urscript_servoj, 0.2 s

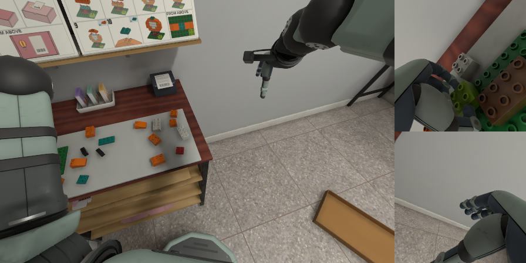R joints 153 14 41 96 46 -22 -11, 549 -117 1104, 0 0 -100, 100 0 0, 81, tips 13 -10 103, 18 89 104, 3 90 105, -11 90 102. L joints 121 20 -47 104 6 -10 76, 288 617 824, 2 0 -100, 44 -90 0, 17, tips 14 -19 91, 14 -59 91, 5 -38 52, -8 -36 47. Torso joints 673. Base. Camera 127 10 1399, 60 8 -79, 14 -99 0
servoj([2.6781, 0.2445, 0.7226, 1.6697, 0.8102, -0.3788, -0.1923]) # right
rq_move(0) # right
set_thumb([0.013, -0.010, 0.103]) # right
set_index([0.018, 0.089, 0.104]) # right
set_middle([0.003, 0.090, 0.105]) # right
set_ring([-0.011, 0.090, 0.102]) # right
servoj([2.1145, 0.3556, -0.8119, 1.8133, 0.0976, -0.1686, 1.3255]) # left
rq_move(202) # left
set_thumb([0.014, -0.019, 0.091]) # left
set_index([0.014, -0.059, 0.091]) # left
set_middle([0.005, -0.038, 0.052]) # left
set_ring([-0.008, -0.036, 0.047]) # left
set_torso([0.673])
set_base([0.000, 0.000, 0.0000])

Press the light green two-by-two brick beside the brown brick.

servoj([2.6755, 0.2398, 0.7230, 1.6647, 0.8105, -0.3807, -0.1921]) # right
servoj([2.0865, 0.3628, -0.8003, 1.8022, 0.0885, -0.1614, 1.3384]) # left
rq_move(250) # left
set_thumb([0.015, -0.032, 0.086]) # left
set_index([0.016, -0.044, 0.086]) # left
set_middle([0.005, -0.037, 0.053]) # left
set_base([0.000, 0.000, -0.0003])
